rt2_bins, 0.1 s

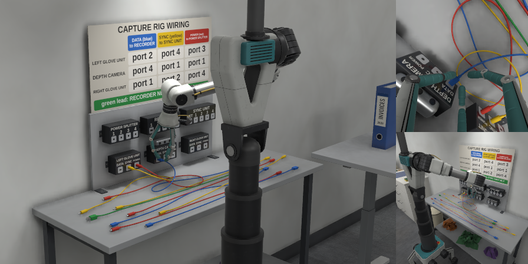R 574 -174 97, 19 0 -98, -27 96 -5, 27, tips 0 -20 199, 17 10 199, -17 10 199. Base. Camera -1193 1428 843, 68 -69 -26, -71 -70 1

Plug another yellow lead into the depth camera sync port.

0 121 121 133 128 128 124 228 128 123 130 134 132 130 122 131 130 128 128 128
